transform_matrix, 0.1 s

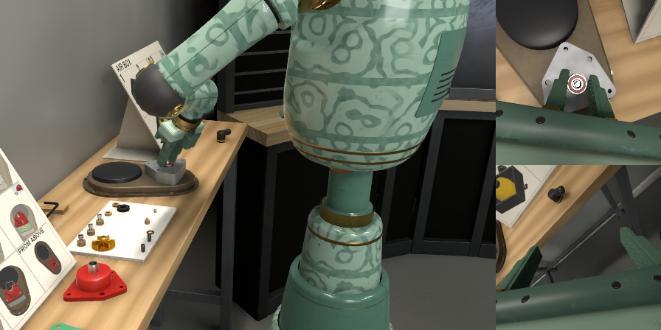R 324 -306 954, 73 29 -62, 4 -92 -39, 110. L 424 145 928, 48 -4 -88, -8 -100 0, 27. Base. Camera -426 1113 1422, 50 -79 -37, -84 -55 4
right matrix: 0.681 0.039 0.731 0.324 -0.262 -0.919 0.294 -0.306 0.683 -0.392 -0.616 0.954; gripper: 0.110
left matrix: 0.873 -0.076 0.481 0.424 -0.065 -0.997 -0.039 0.145 0.483 0.003 -0.876 0.928; gripper: 0.027
base: 0.000 0.000 0.000

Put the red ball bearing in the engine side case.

left matrix: 0.873 -0.076 0.481 0.424 -0.065 -0.997 -0.040 0.146 0.483 0.003 -0.876 0.928; gripper: 0.042
